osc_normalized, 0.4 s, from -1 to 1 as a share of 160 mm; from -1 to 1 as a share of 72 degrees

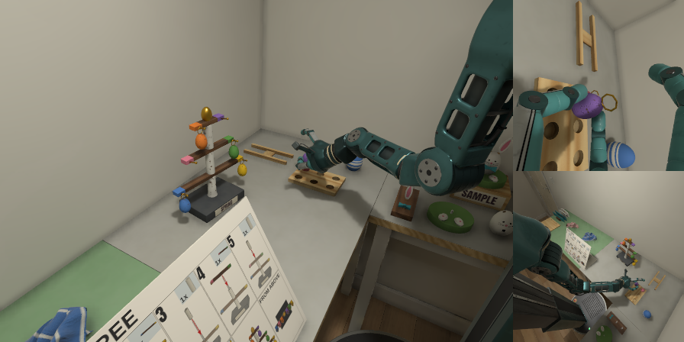R 508 -208 114, 74 -53 -41, -30 -81 49, 64, tips 0 -24 152, 62 36 153, -21 12 153. Base. Camera 52 612 617, 54 -66 -53, -77 -64 1

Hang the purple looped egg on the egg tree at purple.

[0.184, 0.455, 0.298, -0.007, 0.014, 0.292, 0.33, 0.000, 0.000, 0.000, 0.000, 0.000, 0.000, 0.000, 0.000, 0.000, 0.000, 0.000, 0.000]
